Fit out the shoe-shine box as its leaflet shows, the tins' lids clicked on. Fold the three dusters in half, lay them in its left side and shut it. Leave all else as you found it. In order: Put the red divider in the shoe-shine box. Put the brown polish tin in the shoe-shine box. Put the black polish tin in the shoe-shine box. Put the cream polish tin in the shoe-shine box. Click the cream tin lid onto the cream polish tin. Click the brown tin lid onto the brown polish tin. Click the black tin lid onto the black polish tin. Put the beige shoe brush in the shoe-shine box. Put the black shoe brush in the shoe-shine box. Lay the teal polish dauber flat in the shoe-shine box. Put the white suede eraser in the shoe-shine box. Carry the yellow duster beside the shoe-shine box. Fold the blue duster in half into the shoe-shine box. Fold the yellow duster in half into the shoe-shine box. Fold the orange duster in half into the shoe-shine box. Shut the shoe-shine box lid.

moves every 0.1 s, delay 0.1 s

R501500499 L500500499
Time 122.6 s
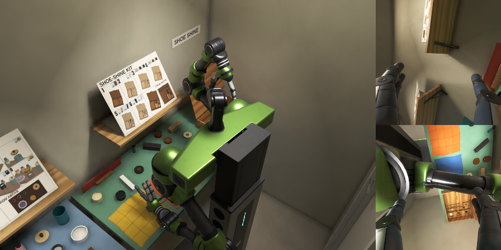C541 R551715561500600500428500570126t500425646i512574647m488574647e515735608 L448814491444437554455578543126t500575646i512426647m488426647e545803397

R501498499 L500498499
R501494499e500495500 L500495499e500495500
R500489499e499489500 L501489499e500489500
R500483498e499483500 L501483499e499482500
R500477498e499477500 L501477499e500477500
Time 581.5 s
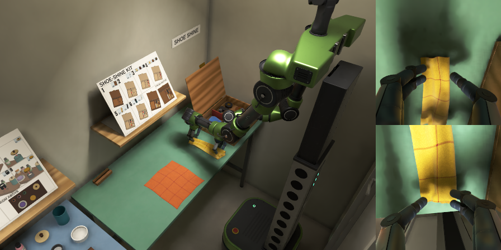C541 R555837580501600501561498579037t500473644i512528646m488527646e651764590 L518837609498600499561502579039t500528644i512472646m488472646e564754535

R501515500t500497501i500501501m500501501 L499514499t500497501i500504501m500504501
R501512500 L501511499i500504500m500504500
R501509500 L501508499t500494499i500505499m500505499
R501507500 L502507499t500499500i500502500m500502500
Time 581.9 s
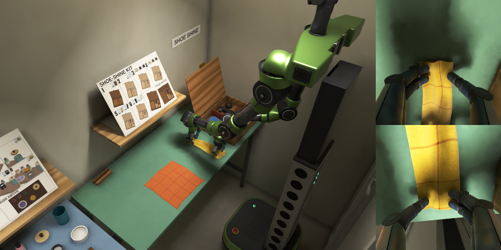C541 R555842581501600501561498579039t500471645i512528646m488528646e649764590 L517842609499600498561502579032t500525645i512476646m488476646e562753537

R501505500 Lt500497499i500503499m500503499
Lt500494498i500505499m500505499
hold
Lt500497500i500503500m500503500
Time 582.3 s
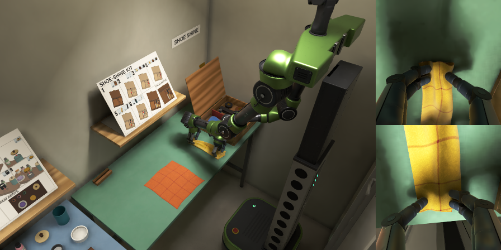C541 R555843581501600502561498579040t500471645i512528647m488528646e649764590 L517843609498600498561502579022t500519643i512480645m488480645e562753537

Rm500501500
Lt500501501i500500501m500500501
Lt500501501
Ri500501500
Rt500503500i500498500m500498500 L501500500
Rt500509498i500493499m500493499 L501501500t500502500i500499500m500499500
Rt500518495i500486497m500486497 Lt500499500i500501500m500501500
Rt500525490i500479494m500479494 Lt500493498i500505499m500506499
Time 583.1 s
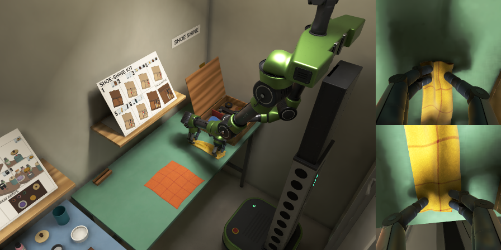C541 R555843581501600502561498579032t500476644i512525646m488525646e649764590 L517843609498600498561502579022t500520645i512481646m488481646e562753538

Rt500521491i500481494m500481494 Lt500488496i500510497m500510497
Rt500515494i500485495m500486495 Lt500486495i500511497m500511497
Rt500505500i500493499m500493499 Lt500492497m500507498
Rt500500503i500497501m500497501 Lt500499501i500502500m500502500
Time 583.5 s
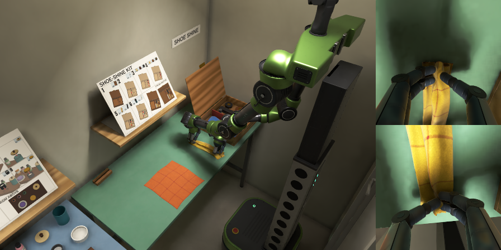C541 R555844581501600501561498579000t500496637i512508642m488508642e649764590 L517844609498600498561502579001t500508641i512490644m488490644e562752538

Rt500497504i500500502m500500502 Lt500503502i500499501m500499501
Rt500496503i500500501 Lt500504503i500498502m500498502
Rt500495503i500501501m500501501
Rm500502501 Lt500503502i500498501m500498501
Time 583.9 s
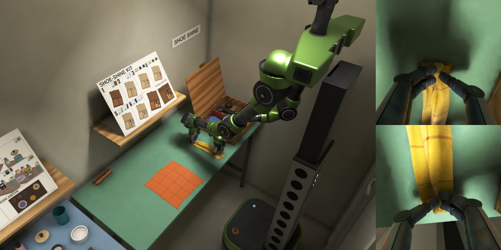C541 R555843581501600501561498579000t500492642i512509644m488509644e649764590 L518844609498600498561502579005t500511643i512489645m488489645e562752538

Rt500496503i500502502m500503502 L500500499
Rt500497502i500502501 Li500498501
Ri500502501 Lt500502501
hold
Rt500501500i500500501 Lt500500501i500499500
R501501500t500508497i500494498m500495498 Lt500493497i500505498m500506498
R501502500t500516492i500487495m500488495 Lt500484492i500512495m500513495
